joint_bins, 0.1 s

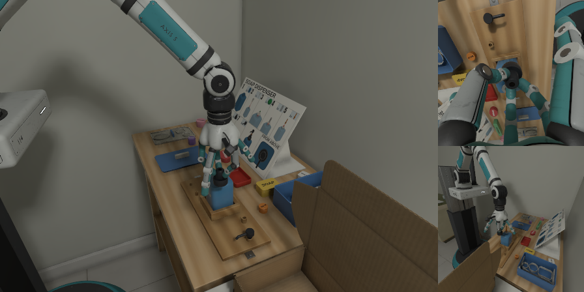R joints 10 42 95 0 43 -134, 624 -95 196, 0 0 -100, -57 82 0, 18, tips 0 -16 146, 93 -30 143, 11 14 146, -10 13 146, -98 -32 141. Torso joints 815. Camera 473 -716 633, 20 85 -49, 97 -24 -2

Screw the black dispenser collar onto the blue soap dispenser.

124 122 128 128 133 111 5 128 128 128 128 128 128 127 127 127 128 128 128 128 128 128 128
